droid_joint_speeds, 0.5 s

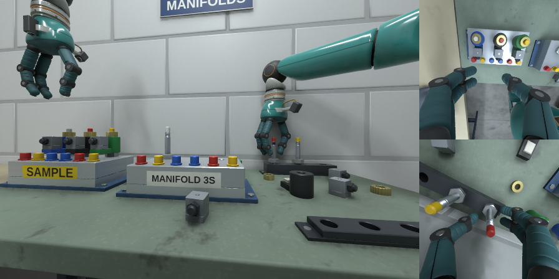R joints 120 49 -74 65 97 -97 -76, 630 -143 72, 0 1 -100, -50 87 1, 38, tips 0 -28 145, 12 27 146, -12 27 147. L joints 135 97 -78 93 -69 112 -60, 463 397 218, 1 -1 -100, 0 -100 1, 44, tips 0 32 146, 12 -30 147, -12 -30 147. Torso joints 370. Base. Head 6 0. Camera 183 9 105, 99 10 0, 10 -99 0

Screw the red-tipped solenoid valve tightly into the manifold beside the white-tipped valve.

[-0.09, 0.01, 0.00, 0.06, -0.04, 0.07, -0.01, 0.82, 0.000, 0.015, 0.000, 0.000, -0.016, 0.000, 0.000, -0.018, 0.000, 0.00, 0.00, 0.00, 0.00, 0.00, 0.00, 0.00, 0.64, 0.000, 0.000, 0.000, 0.000, 0.000, 0.000, 0.000, 0.000, 0.000, 0.000, 0.000, 0.000, 0.000, 0.00, 0.00]
